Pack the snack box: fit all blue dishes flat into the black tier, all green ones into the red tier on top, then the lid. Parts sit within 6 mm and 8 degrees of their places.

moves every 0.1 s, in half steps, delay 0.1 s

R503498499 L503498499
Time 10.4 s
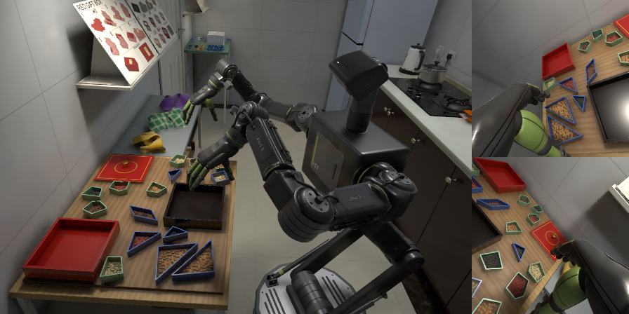C533 R474644532500600500404500472096t515488623i521606624m504606625r487607622l472604602e537646578 L490639428500600501596500528096t515512623i521394624m504394625r487393622l472396602e543613367

B500496495
B500486482
B500473464
B500462450
B499454441
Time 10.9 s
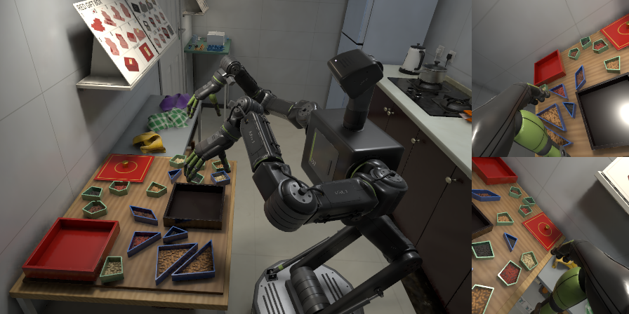C533 R478643554500600500402500481096t515488623i521606624m504606625r487607622l472604602e546646594 L485639449500600501598500518096t515512623i521394624m504394625r487393622l472396602e530613384

R501500505 B499451437
B499454439
B499461448
B499470461
B500483478
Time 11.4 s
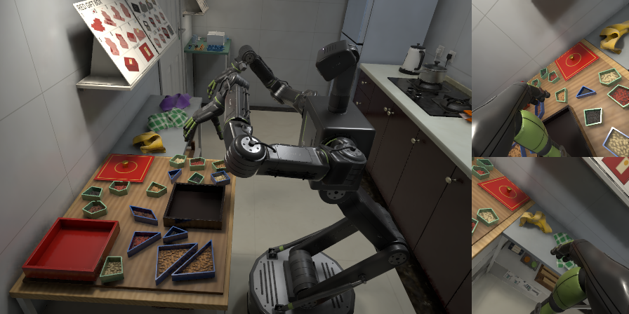C533 R495644602500600499400500502096t515488623i521606624m504606625r487607622l472604602e569646626 L480639498500600500600500497096t515512623i521394624m504394625r487393622l472396602e511613422

hold
hold
hold
hold
hold
